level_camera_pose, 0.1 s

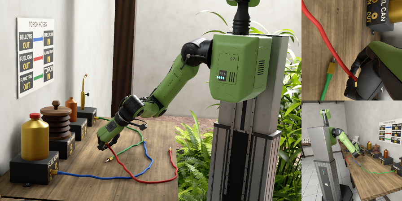R -151 507 1438, -17 78 60, -78 26 -57, 2, tips 17 32 108, 20 52 109, 7 45 63, -10 43 56. Base. Camera 558, 1 21 98, 100 -6 0
R462627609483578560422526443002t500500500i500500500m500500500r500500500 B500500500

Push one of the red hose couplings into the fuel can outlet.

R458627598477578558433530432000t501509493i502486491
